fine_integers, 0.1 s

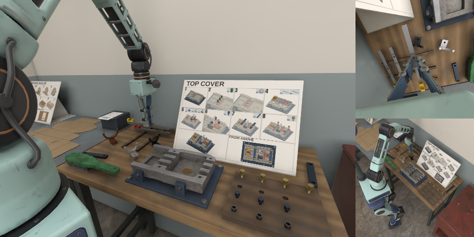R 493 281 92, 0 0 -100, -96 -26 0, 13. Base. Camera 53 -311 360, 68 64 -34, 67 -74 -6
49278,28093,9162,-24950,19066,-22,1346,0,0,0

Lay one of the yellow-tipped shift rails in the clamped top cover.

46648,22243,9899,-25018,19122,23,0,-2,7,2
